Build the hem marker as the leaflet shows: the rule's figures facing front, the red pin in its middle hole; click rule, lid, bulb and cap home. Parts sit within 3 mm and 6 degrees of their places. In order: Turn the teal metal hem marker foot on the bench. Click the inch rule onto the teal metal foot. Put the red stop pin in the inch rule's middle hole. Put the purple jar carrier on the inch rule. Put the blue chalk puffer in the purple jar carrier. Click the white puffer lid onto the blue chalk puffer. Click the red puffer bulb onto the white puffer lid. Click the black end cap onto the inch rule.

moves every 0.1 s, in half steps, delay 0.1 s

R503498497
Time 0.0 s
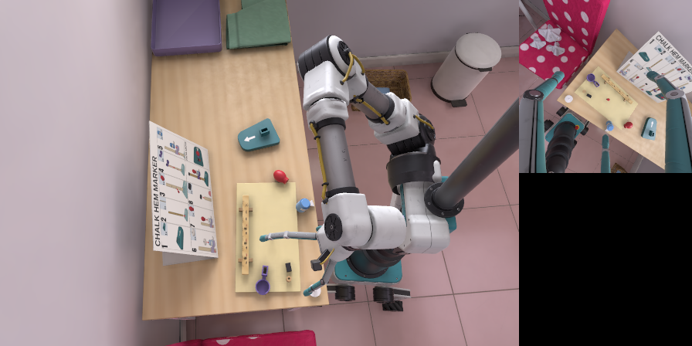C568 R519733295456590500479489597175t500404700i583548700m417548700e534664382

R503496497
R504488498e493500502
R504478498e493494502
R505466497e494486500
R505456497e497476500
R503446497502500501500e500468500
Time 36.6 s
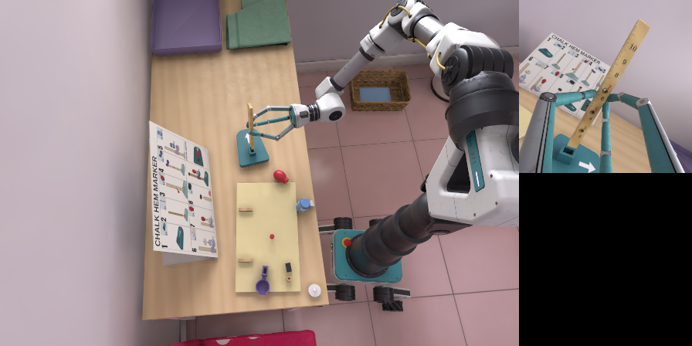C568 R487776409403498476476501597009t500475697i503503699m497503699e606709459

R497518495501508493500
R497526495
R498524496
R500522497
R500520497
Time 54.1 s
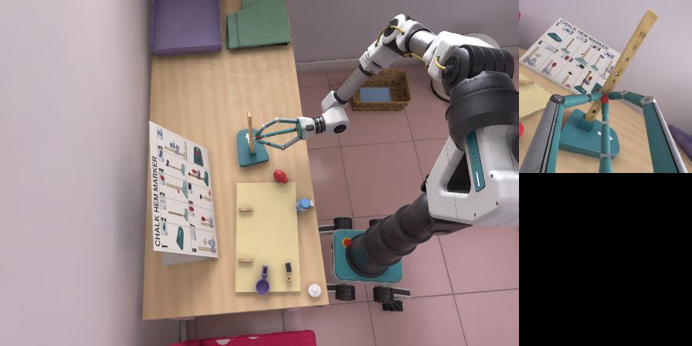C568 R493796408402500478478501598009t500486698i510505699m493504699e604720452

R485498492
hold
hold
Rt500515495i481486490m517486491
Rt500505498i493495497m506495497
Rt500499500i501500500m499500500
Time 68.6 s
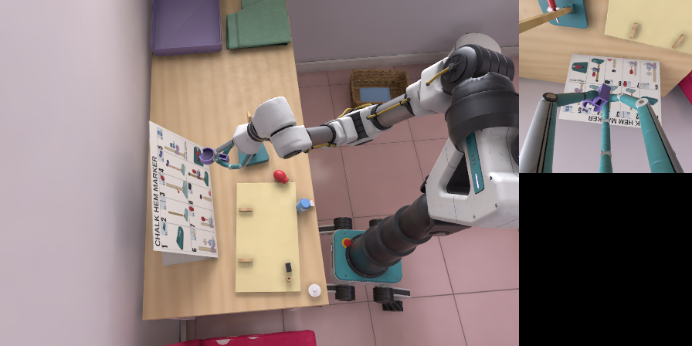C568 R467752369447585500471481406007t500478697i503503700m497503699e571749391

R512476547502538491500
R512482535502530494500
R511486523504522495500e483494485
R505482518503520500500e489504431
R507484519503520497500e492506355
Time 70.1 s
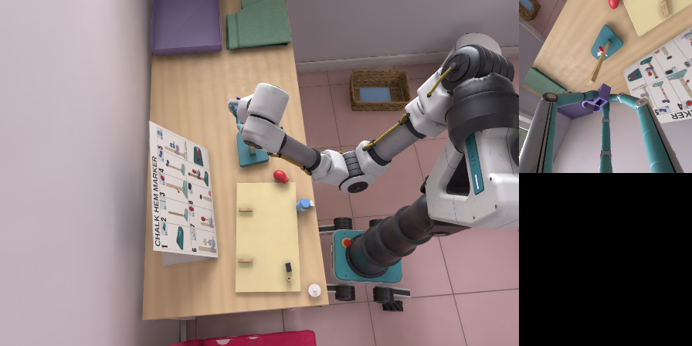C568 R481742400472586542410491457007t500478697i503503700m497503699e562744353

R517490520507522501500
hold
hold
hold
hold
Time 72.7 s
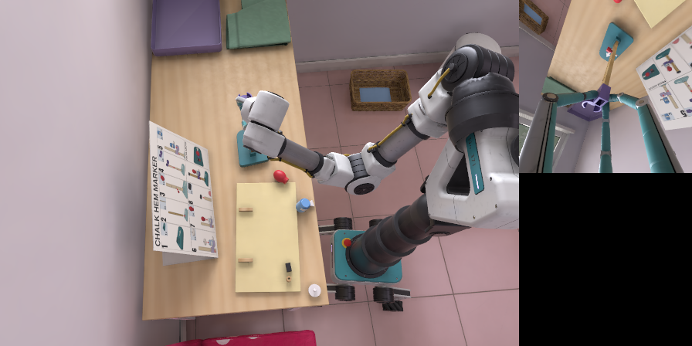C568 R485748406476584549405491470007t500478697i503503700m497503699e567747352

R503576497
R503586497
R503594497
R503596497
R503596497
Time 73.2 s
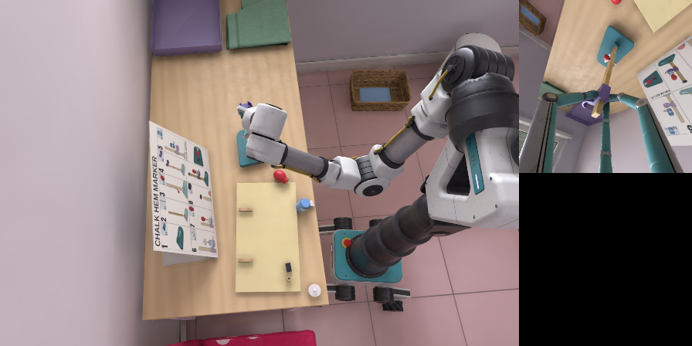C568 R485762406476584549405491470007t500478697i503503700m497503699e575750352

R503594497
R503584497e537518522
R503570497e532518536
R501550498e522514535
R503536497e514508523
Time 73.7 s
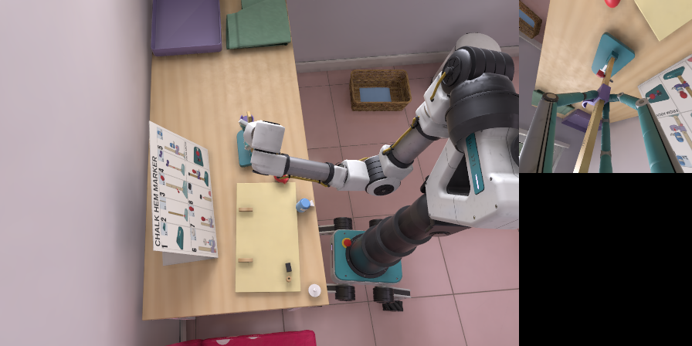C568 R485781406476584550405491470007t500478697i503503700m497503699e584754355

R503526497
R503520497
R501514498
hold
hold
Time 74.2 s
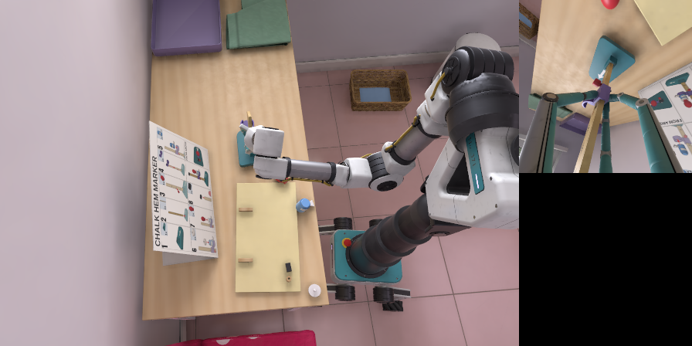C568 R485788406476584549405491470007t500478697i503503700m497503699e587755358

R503498497
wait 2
Rt500515495i467480479m531481481
Rt500483500i513506500m488506500
Rt500483500
Rt500482500
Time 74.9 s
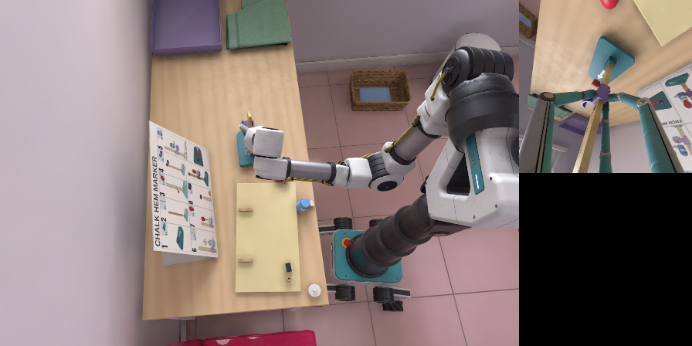C568 R485788405476584549405491470017t500470697i506504699m494504698e587756358

Rt500497501i507504501
Rt500504502i502501500
Rt500506502
Ri499500499
Ri499500500
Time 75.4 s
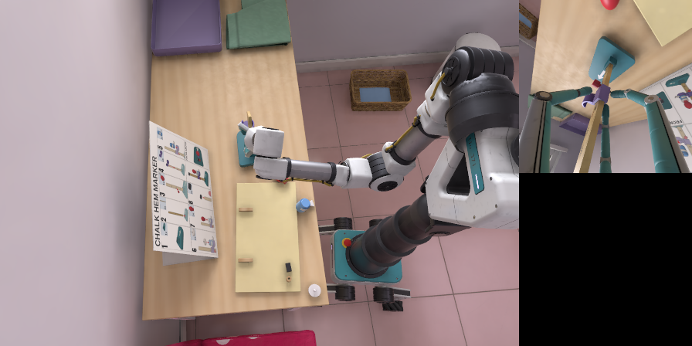C568 R485788405476584549405491470035t500464699i516509700m485509699e587756358

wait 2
R502474483t500503501i513507500m487508500
R501450466t500502501i514508500m486508500
R504422447t500501500
R509410438499500502500
R502422443491498508500
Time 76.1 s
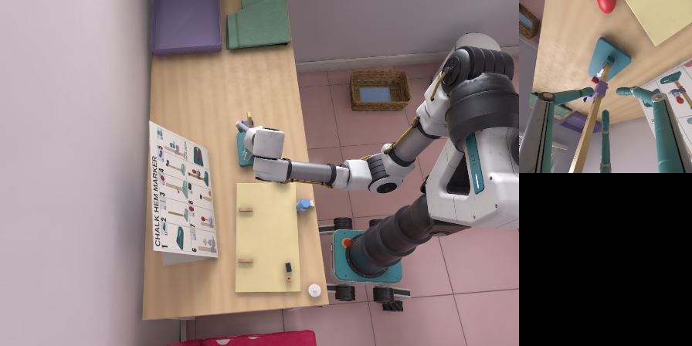C568 R485782401476584549405490470053t500467700i528516700m472516699e585755355

R490446451480496517500e491494489
R478474462470492522500e499502510
R470490468465492525500e505506518
R468500469461490527500e510510531
R468504467459490525500e516510530
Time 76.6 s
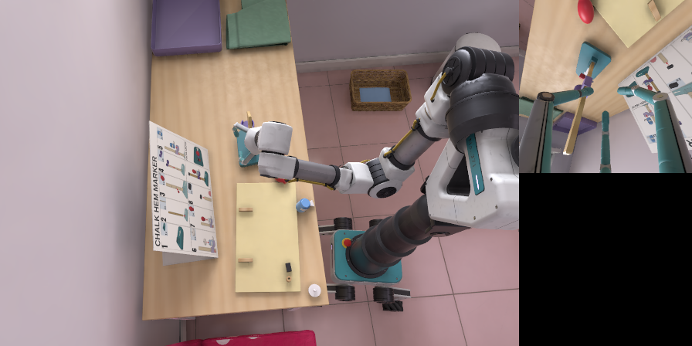C568 R482772391465587536408476469054t500466699i529517700m471517699e584754353

R476510460458490524500e525512532
R484514451459494522500e531512525
R505528427461502514500e542512513
R527538406466510505500e552512501
R556550397471514496500e571512501
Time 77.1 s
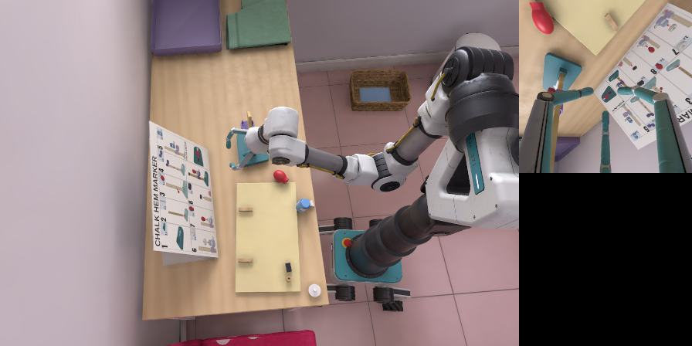C568 R476775380450586509415453476054t500466699i529517700m471517699e590756358

R580554406477514493500e586510490
R597556426483514483500e580506482
R605554441487514472500e561504495
R610554453492514464500e544502496
R615554463496512459500e539504510
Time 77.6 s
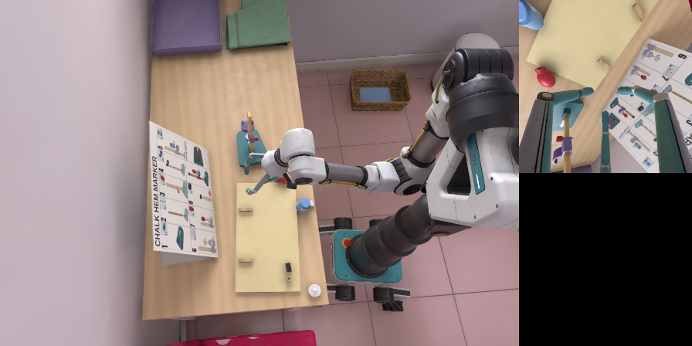C568 R491786362457590499410457492054t500466699i529517700m471517699e605758355

R620554472497512460500e542504513
R623552478499512462500e544502507
R622552479499512462500e549500505
R618550478500510463500e545498513
R602544481499508467500e539498513
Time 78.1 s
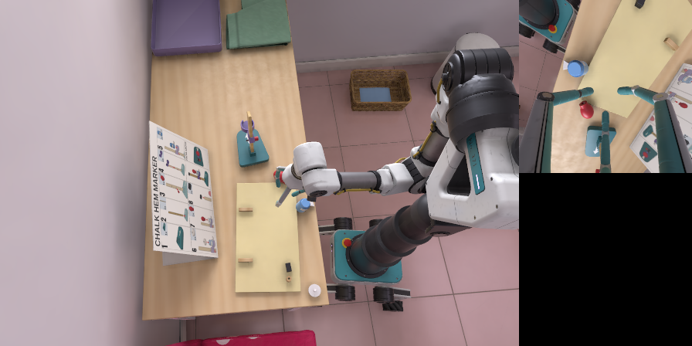C568 R518799356483599500401483502054t500466699i529517700m471517699e615758357

R581536486501508474500e532498506
R550522491
R525510493499502492500
hold
hold
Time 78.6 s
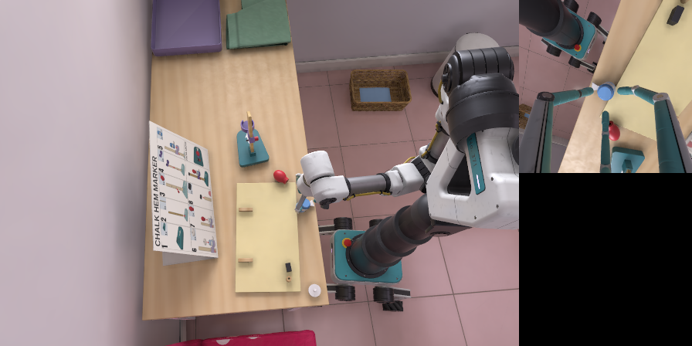C568 R534806353499600500400499507054t500466699i529517700m471517699e622758358

hold
hold
hold
R500498500
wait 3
R504502498502494504500
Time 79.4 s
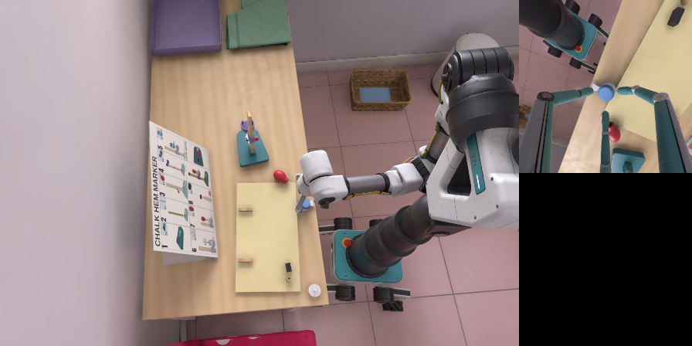C568 R534806353500600500400500506054t500466699i529517700m471517699e621758358

R504504498502486510500
R508506497502476515500
R510508498503468518500
R511510496503464521500
R511510496503464521500
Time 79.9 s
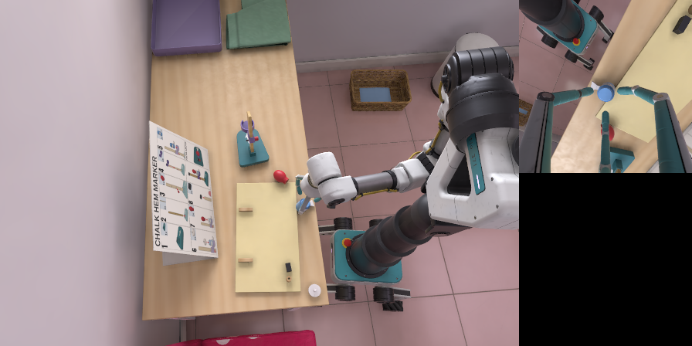C568 R534807353492600501401492492054t500466699i529517700m471517699e626758363

R510512495504466522500
R508512494504468520500
R504518495505474515500
R501524496504482511500
R496536499
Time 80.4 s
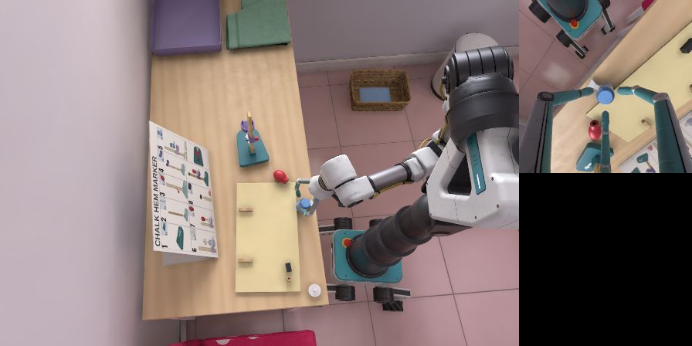C568 R535810353478598501407479470054t500466699i529517700m471517699e636756374

R494540498500496503500
R493530499
hold
hold
hold
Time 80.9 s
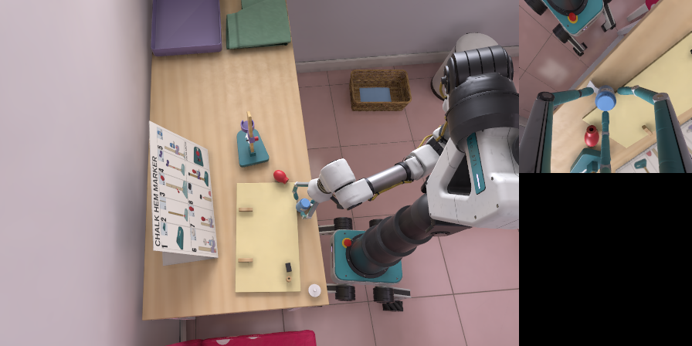C568 R533816353476597500408478467054t500466699i529517700m471517699e637756377

hold
Rt500505500i495497500m504498500
hold
Rt500505500i495497500m504498500
Rt500504500i495497500m504497500
Rt500504500i495497500m504497500
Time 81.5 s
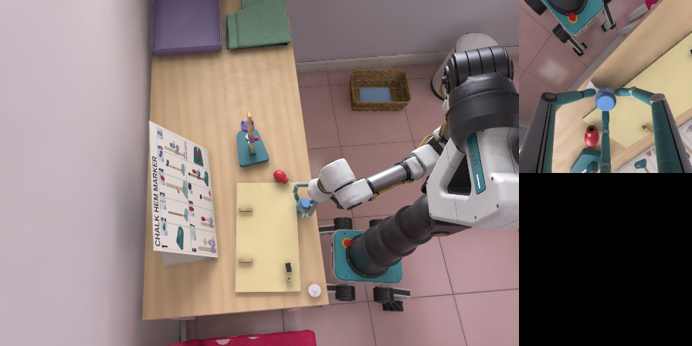C568 R533816353476597500408478467043t500472699i524514700m475515699e637756377

Rt500504500i495497500m504498500
Rt500499500i499500500m504498500
Rt500508498i489493496m510494497
Rt500525491i468481486m530482487
Rt500533487i460477480m539478481
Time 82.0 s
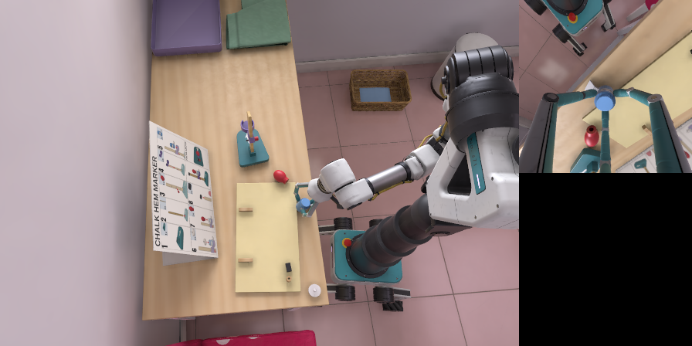C568 R533816353476597500408478467035t500475699i520511699m479512699e637756377

Rt500531489
Rt500529490i461477481m538477482
Rt500528490
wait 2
Re494500524
Re480500562
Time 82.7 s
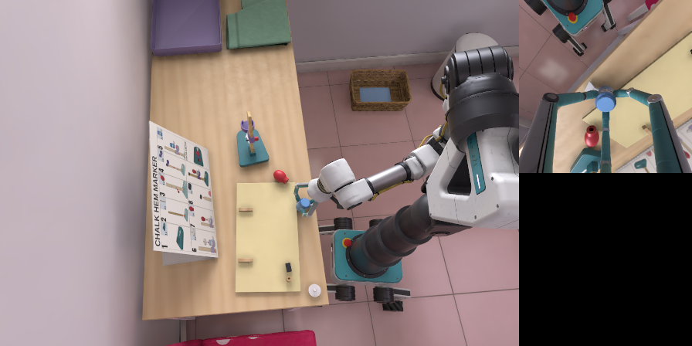C568 R533816353476597500408478467033t500478698i520512699m480512699e637756377

Re467500599
Re454496616
Re445490620
Re439484614
Re435478610
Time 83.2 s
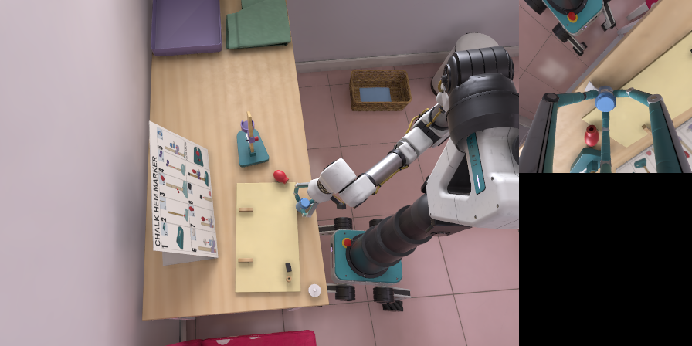C568 R533816353476597501408478467033t500478698i520512699m480512699e630756394

R503500500i460478480m538476481e432474605
Re428468600
Re424464593
R500498500500500500500e422460586
Ri461477481e420458579
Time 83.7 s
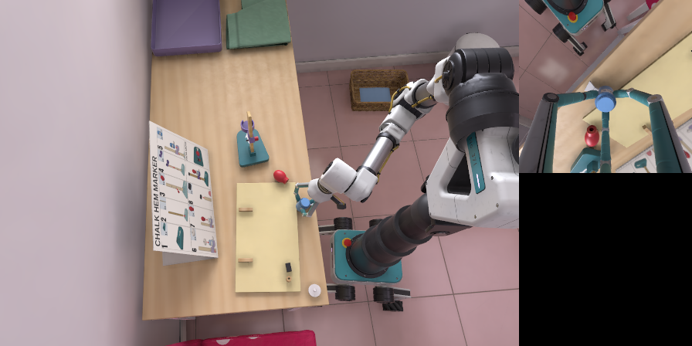C568 R533816353476597501408477467033t500478698i519512699m479512699e616751415

Rt500528491e419456570
Re419452565
R503498500e419450559
R503498500e420448552
Re419448546
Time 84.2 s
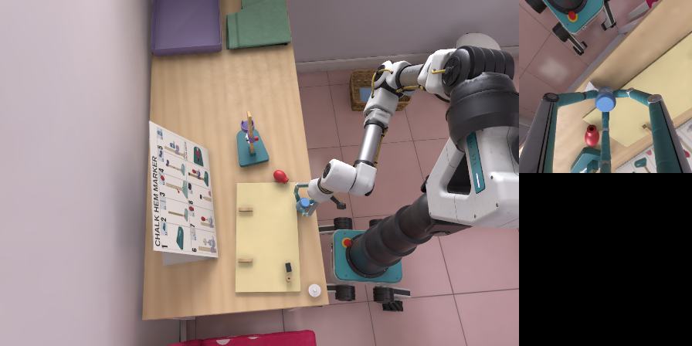C568 R533816352476597501408477467033t500477698i519512699m480512699e599742428

Re422446540
Re421446535
R500498500e424444529
Re424444523
Re425442519
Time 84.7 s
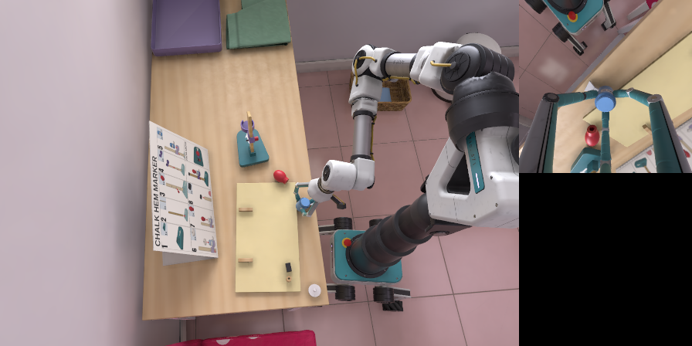C568 R533816353476597500408477467033t500477698i519511699m480512699e582732436

Re424442513
R502480501e438446512
R499454502e460454515
R492422501501496498500e470456519
R477398499503490497500
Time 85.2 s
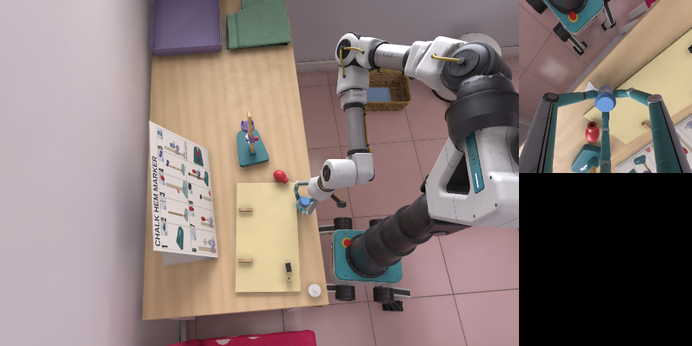C568 R533812353476597500408477467033t500477698i519511699m480512699e568721438

R463380500503484497500
R455370500504482495500
R452366500504480495500e454428516
R452364500505480497500e451422513
R449364500505480497500
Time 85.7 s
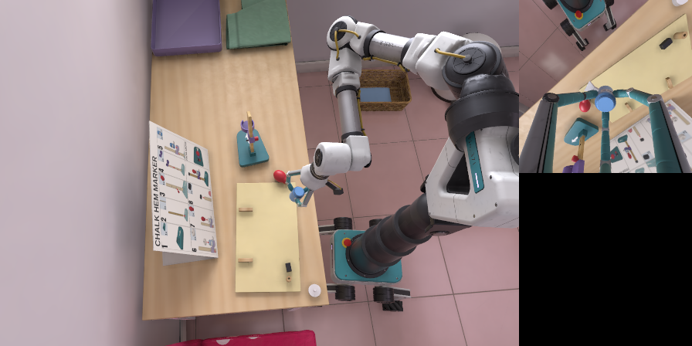C568 R525788353478598500412480456033t500477698i519511699m480512699e560710442

R449364500505480497500
R451364502504480495500
R451364502504480495500
R452364503504480495500e465410506
R451364505504480495500
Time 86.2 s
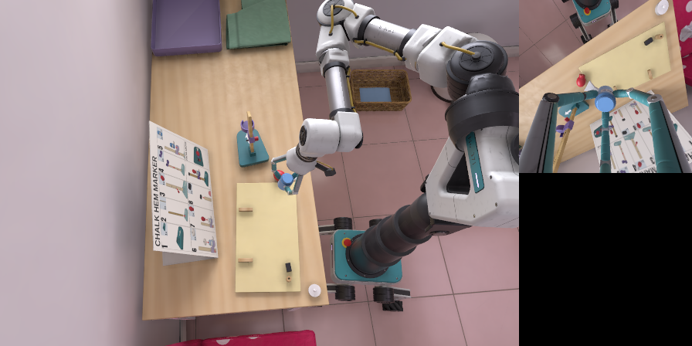C568 R514760354480598499419483443033t500477698i519511699m480512699e550694443

R451364513504478495500t500528491i460479481
R452366524504476495500
R456372544504474495500
R460382563504470495500i461478481m540477480
R467398586504466495500
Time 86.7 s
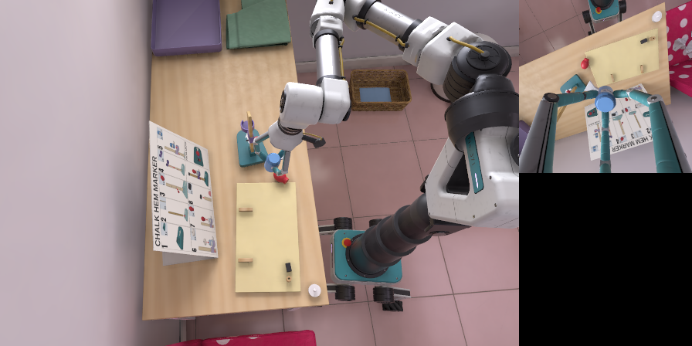C568 R504733360483599499430487430033t500477698i519512699m479512699e546676445

R476416606505464494500
R487440621504464493500
R496462632502464494500t500532489i456475477m544474476
R500484636502464494500t500536486i451472472m549472472e606486564
R502500640504464495500t500540483i447470468m553469467e607490557
